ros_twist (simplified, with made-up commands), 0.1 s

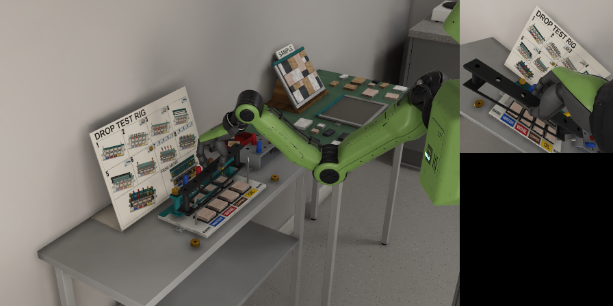R 610 -314 181, 0 0 -100, 86 -50 0, 23, tips 15 27 124, 24 65 125, 6 65 125, -10 42 56. Base. Camera 597 1092 972, -2 -88 -47, -100 3 0

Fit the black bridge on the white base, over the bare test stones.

twist: {linear: {x: 0.000, y: 0.000, z: 0.000}, angular: {x: 0.00, y: 0.00, z: 0.00}}
gripper: {position: 0.008}
thumb: {thumb_x: 0.000, thumb_y: 0.000, thumb_z: 0.000}
index: {index_x: 0.000, index_y: 0.000, index_z: 0.000}
middle: {middle_x: 0.000, middle_y: 0.000, middle_z: 0.000}
ring: {ring_x: 0.000, ring_y: 0.000, ring_z: 0.000}
cmd_vel: {linear: {x: -0.031, y: 0.001}, angular: {z: -0.43}}
